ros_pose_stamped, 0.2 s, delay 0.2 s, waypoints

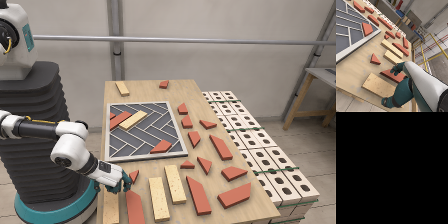R 430 -643 967, 0 0 -100, 100 -3 0, 74, tips 15 2 124, 24 91 125, 6 92 125, -10 41 66, -22 39 59. Base. Camera 475 -1129 1616, 20 80 -57, 98 -19 8
pose: {position: {x: 0.4297, y: -0.6428, z: 0.9670}, orientation: {x: -0.717, y: -0.697, z: 0.001, w: 0.001}}
gripper: {position: 0.0739}
thumb: {thumb_x: 0.0151, thumb_y: 0.0025, thumb_z: 0.1245}
index: {index_x: 0.0242, index_y: 0.0913, index_z: 0.1254}
middle: {middle_x: 0.0063, middle_y: 0.0915, middle_z: 0.1251}
ring: {ring_x: -0.0097, ring_y: 0.0405, ring_z: 0.0660}
little: {little_x: -0.0216, little_y: 0.0388, little_z: 0.0594}
base: {forward: 0.0000, left: 0.0000, turn_left: 0.000}

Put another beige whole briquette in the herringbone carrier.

pose: {position: {x: 0.4254, y: -0.6579, z: 0.9586}, orientation: {x: -0.705, y: -0.709, z: 0.000, w: 0.001}}
gripper: {position: 0.0748}
index: {index_x: 0.0242, index_y: 0.0915, index_z: 0.1254}
middle: {middle_x: 0.0062, middle_y: 0.0919, middle_z: 0.1258}
ring: {ring_x: -0.0099, ring_y: 0.0421, ring_z: 0.0643}
little: {little_x: -0.0210, little_y: 0.0388, little_z: 0.0590}
base: {forward: 0.0001, left: -0.0001, turn_left: 0.000}
